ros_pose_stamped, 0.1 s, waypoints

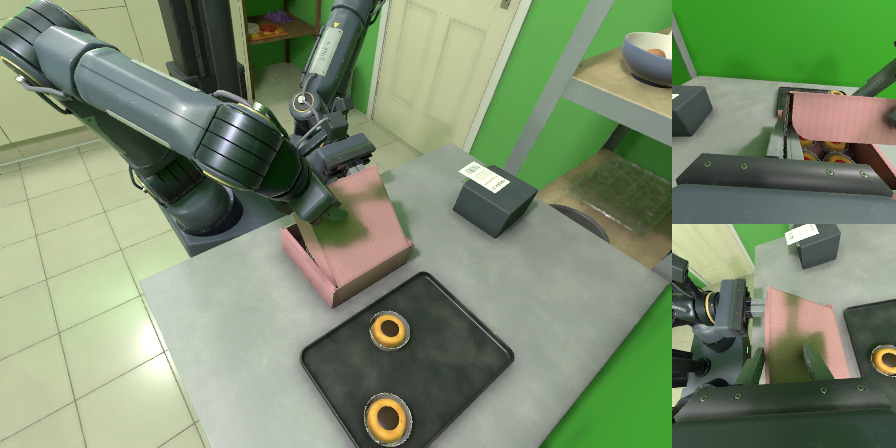R 431 -53 145, -13 65 -75, 98 -2 -18, 55. L 425 59 98, 96 -3 -28, -3 -100 -1, 2. Base. Camera 750 -317 524, -51 46 -72, 61 79 7
right_pose: {position: {x: 0.4313, y: -0.0530, z: 0.1454}, orientation: {x: -0.688, y: -0.632, z: -0.185, w: 0.304}}
right_gripper: {position: 0.0548}
left_pose: {position: {x: 0.4245, y: 0.0585, z: 0.0975}, orientation: {x: 0.799, y: -0.016, z: 0.601, w: 0.004}}
left_gripper: {position: 0.0021}
base: {forward: 0.0000, left: 0.0000, turn_left: 0.000}

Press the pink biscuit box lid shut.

right_pose: {position: {x: 0.4345, y: -0.0531, z: 0.1396}, orientation: {x: -0.690, y: -0.632, z: -0.186, w: 0.300}}
right_gripper: {position: 0.0541}
left_pose: {position: {x: 0.4242, y: 0.0580, z: 0.0987}, orientation: {x: 0.803, y: -0.014, z: 0.595, w: 0.003}}
left_gripper: {position: 0.0005}
base: {forward: 0.0002, left: -0.0010, turn_left: -0.001}
